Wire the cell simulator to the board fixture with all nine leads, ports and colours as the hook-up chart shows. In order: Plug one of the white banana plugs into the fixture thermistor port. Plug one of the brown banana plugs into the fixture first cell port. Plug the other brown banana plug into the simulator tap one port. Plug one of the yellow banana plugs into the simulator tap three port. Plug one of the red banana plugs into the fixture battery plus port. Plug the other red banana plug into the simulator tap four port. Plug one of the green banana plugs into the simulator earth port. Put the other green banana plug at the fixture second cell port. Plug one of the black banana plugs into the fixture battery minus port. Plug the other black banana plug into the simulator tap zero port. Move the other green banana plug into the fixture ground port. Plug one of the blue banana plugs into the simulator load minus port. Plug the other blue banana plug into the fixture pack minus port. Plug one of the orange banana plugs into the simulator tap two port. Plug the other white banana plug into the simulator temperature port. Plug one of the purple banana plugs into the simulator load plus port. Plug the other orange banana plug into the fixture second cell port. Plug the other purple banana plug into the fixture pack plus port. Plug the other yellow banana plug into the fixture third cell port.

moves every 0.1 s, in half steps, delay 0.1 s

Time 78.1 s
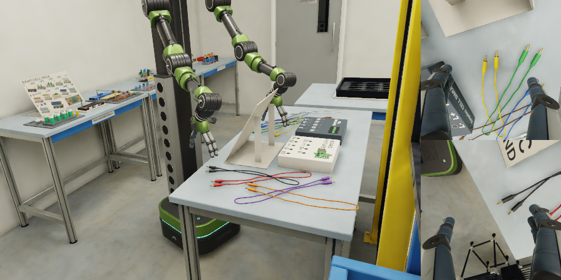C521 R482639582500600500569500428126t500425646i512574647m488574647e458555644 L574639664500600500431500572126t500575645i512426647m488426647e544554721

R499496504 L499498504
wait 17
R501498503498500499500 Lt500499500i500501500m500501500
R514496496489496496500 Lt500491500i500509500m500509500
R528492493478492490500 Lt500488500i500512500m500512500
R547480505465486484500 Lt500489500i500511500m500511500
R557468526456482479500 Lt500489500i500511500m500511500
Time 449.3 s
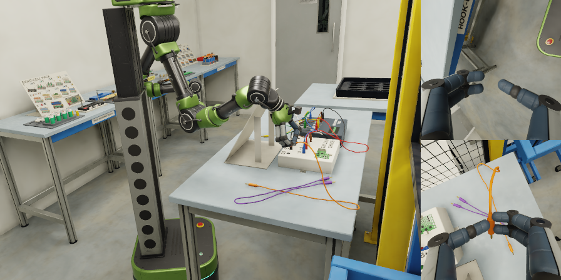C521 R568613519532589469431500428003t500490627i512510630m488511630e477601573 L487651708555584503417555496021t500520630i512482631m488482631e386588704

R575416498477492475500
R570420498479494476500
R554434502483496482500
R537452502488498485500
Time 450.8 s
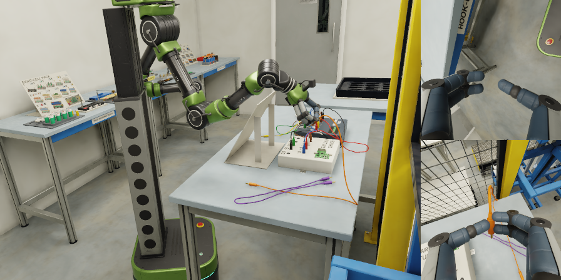C521 R586594519550575457434500425003t500490627i512510631m488511630e485597571 L488651708555584503417555496021t500520630i512482631m488482631e386588704

hold
hold
Ri500491494 B501504500
B504511500
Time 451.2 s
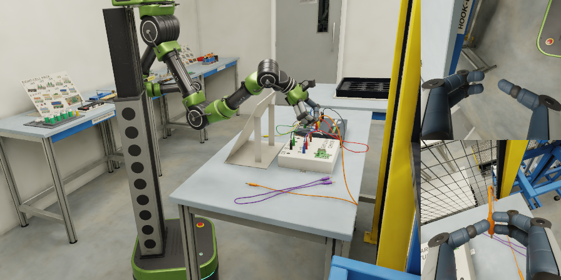C521 R585594519550575457434500425003t500490627i512510631m488511630e485597571 L488651708555584503417555496021t500520630i512482631m488482631e386588704

R499496504498500499500 B507520500
B510528500
B513536501
B515543501
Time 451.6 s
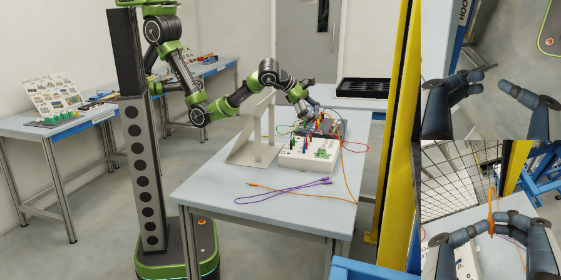C521 R588593527550575457434500425003t500490627i512510631m488511630e487597579 L490651717555583503417555496021t500520630i512482631m488482631e388588711

B517549501
B519555500
R497498501 B521559500
B522563500
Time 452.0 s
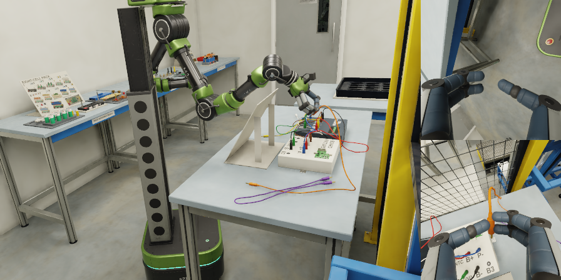C521 R595593550550575456434500425003t500490627i512510631m488511630e494597599 L496651739555584503417555496021t500520630i512482631m488482631e394588732

B523566501
B523568501
B524568501
B524568501
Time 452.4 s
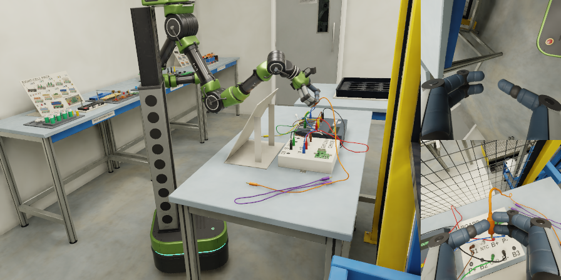C521 R603594579550575456435500424003t500490627i512510631m488511630e502597627 L505651768555584503417555496021t500520630i512482631m488482631e402588760

B524567501
B522565500
B521561500
B520557501
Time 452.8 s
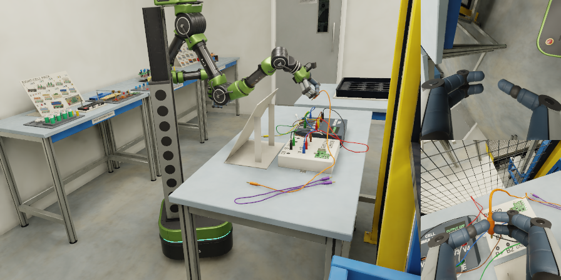C521 R612594608550575456435500424003t500490627i512510631m488511630e510597656 L513652797555584503417555496021t500520630i512482631m488482631e410588789

B518552501
B516546500
B514539500
B511531501
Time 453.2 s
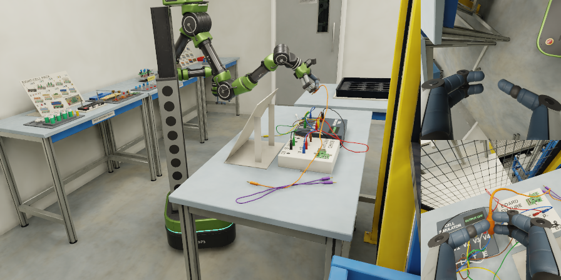C521 R618593630550575456435500424003t500490627i512510631m488511630e517597679 L519652819555584503417555496021t500520630i512482631m488482631e416588812

B508523501
B505515500
Rt500505498i500490493 B503508500
hold
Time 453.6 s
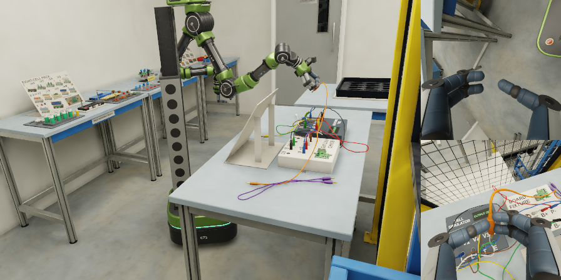C521 R621593639550575456435500424003t500490627i512510631m488511630e520597690 L521652828555584503417555495021t500520630i512482631m488482631e419588822

hold
hold
hold
hold
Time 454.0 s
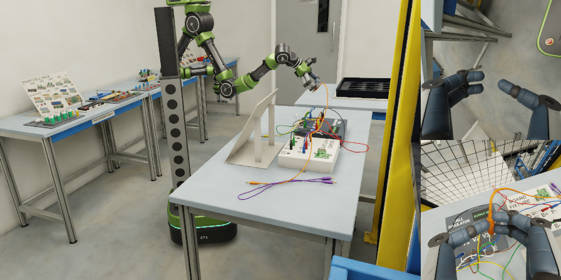C521 R621594638551575457435500424003t500490628i512510631m488511630e520597691 L521651827555584504417555496021t500520630i512482631m488482631e419588823

hold
hold
hold
hold
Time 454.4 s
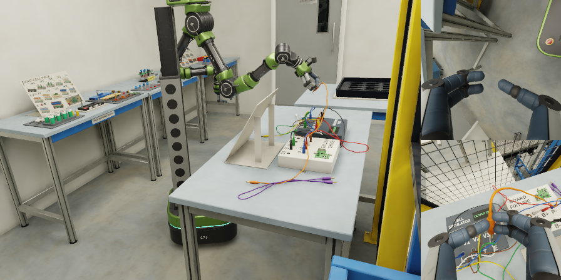C521 R621593639551575457435500424003t500490628i512510631m488511630e520597691 L521651828555584503417555496021t500520630i512482631m488482631e419588823

hold
hold
hold
hold
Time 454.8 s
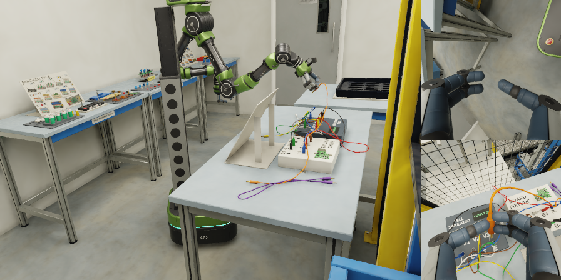C521 R621594639551575457435500424003t500490628i512510631m488511630e520597691 L521651828555584504417555496021t500520630i512482631m488482631e419588823

hold
hold
hold
R502504507495496496500
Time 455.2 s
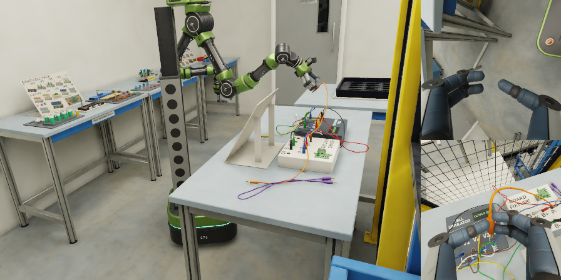C521 R621594639551575457435500424003t500490628i512510631m488511630e520597691 L521651828555584504417555496021t500520630i512482631m488482631e419588823

R506512513488492492500
R515526524477486482500
R521536532467480474500
R526546543461476466500
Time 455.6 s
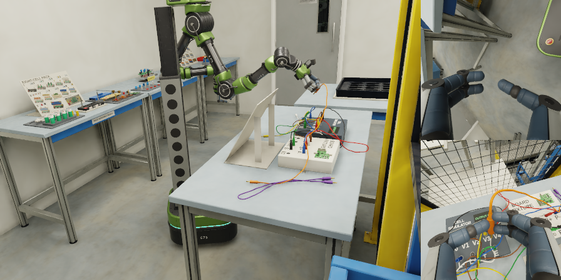C521 R623596641557567454439497421003t500490628i512510631m488511630e518599693 L521651828555584504417555496021t500520630i512482631m488482631e419588823

R527550545458476461500
R525552544464478458500
R524552542468482457500
R521552539476486460500
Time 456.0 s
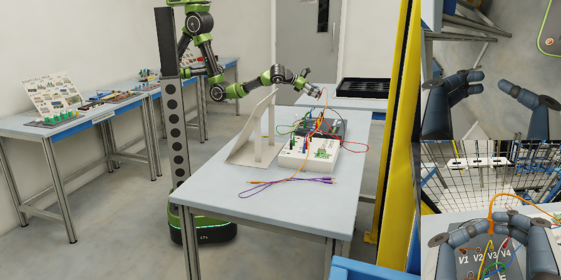C521 R629604648577541450449491414003t500490628i512510631m488510630e507604702 L521651828555584504417555496021t500520630i512482631m488482631e419588823

R520554534479490461500
R519550532484492465500
R516548529489494471500
R510542520493496478500
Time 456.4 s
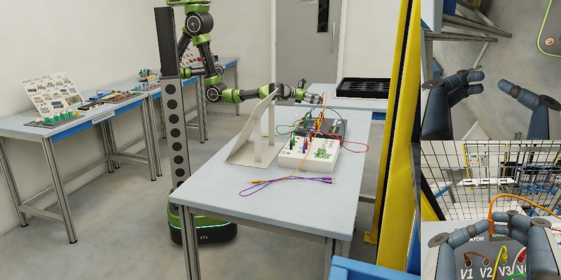C521 R633613654586517452453492412003t500490628i512510631m488510630e501606706 L521651828555584504417555496021t500520630i512482631m488482631e419588823

R506542515494498485500
R501544509
R498548506
R497550503
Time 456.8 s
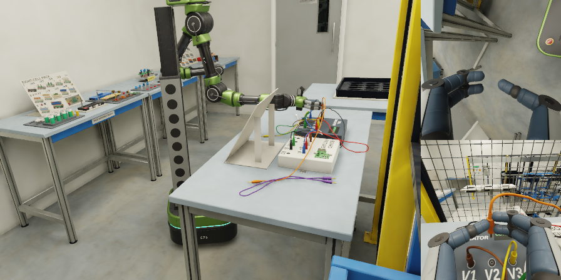C521 R634621657588509453453493412003t500490628i512510631m488510630e500606707 L521651828555584503417555496021t500520630i512482631m488482631e419588823

R494548504
R492542504t500508495i500492496m500493496
R492536504
R493528502
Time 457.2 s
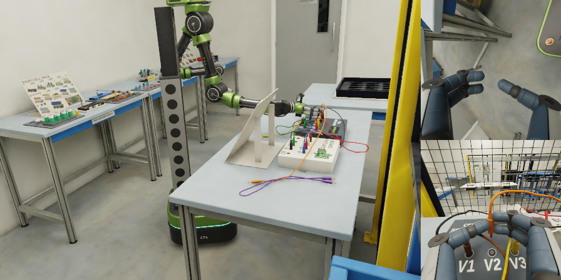C521 R634629657588508453453493412003t500490627i512510631m488510630e501606706 L521651828555584503417555495021t500520630i512482631m488482631e419588823

R495520503
R496512501
hold
R497500501
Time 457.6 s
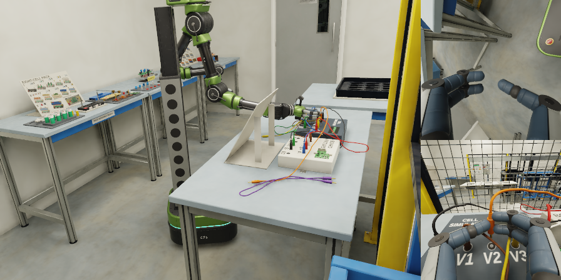C521 R633633657588509453453493412002t500491627i512510631m488510630e501606706 L521651828555584503417555495021t500520630i512482631m488482631e419588823

hold
hold
R497506501
R497512503499500502500
